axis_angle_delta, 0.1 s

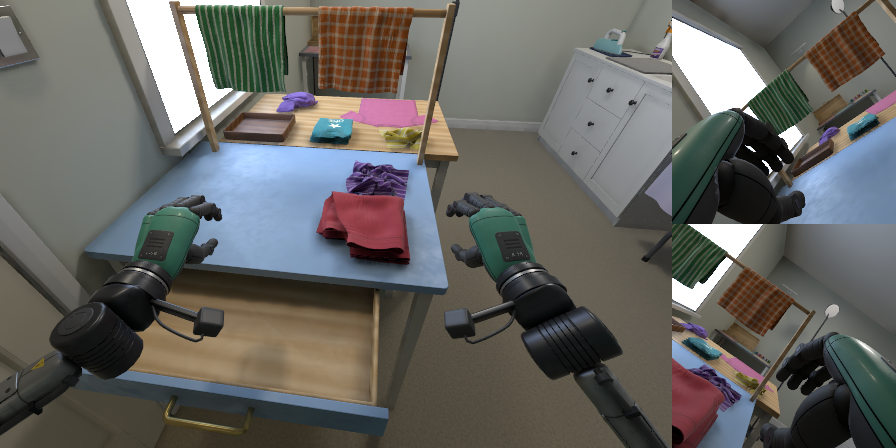R 524 -198 955, 78 8 -62, 62 6 79, 44, tips 15 17 124, 21 77 126, 4 76 126, -12 77 122, -27 79 109. L 526 205 954, 78 -7 -62, -62 7 -78, 28, tips 15 -25 124, 21 -68 125, 4 -68 125, -12 -69 122, -27 -71 109. Base. Head 0 32. Camera 156 0 1280, 76 0 -65, 0 -100 0

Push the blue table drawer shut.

right position: 0.0 0.0 0.0; gripper: 4.4; thumb: 0.0 0.0 0.0; index: 0.0 0.0 0.0; middle: -0.1 0.0 0.0; ring: 0.0 0.0 0.0; little: 0.0 0.0 0.0
left position: 0.0 0.0 0.0; thumb: 0.0 0.0 0.0; index: 0.0 0.0 0.0; middle: 0.0 0.1 0.0; little: 0.0 0.0 0.0
base: 0.2 -0.9 -0.2
head: -0.1 0.0
